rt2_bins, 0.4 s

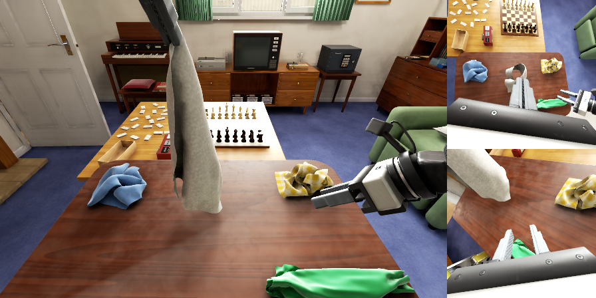R 394 -195 979, 34 57 -74, 66 -71 -24, 34. L 462 75 1250, 52 -17 -84, -26 -96 4, 2. Base. Head 0 36. Camera 128 0 1286, 81 0 -58, 0 -100 0

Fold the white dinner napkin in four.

0 128 128 128 128 128 128 175 128 128 128 128 128 128 247 128 128 128 128 128
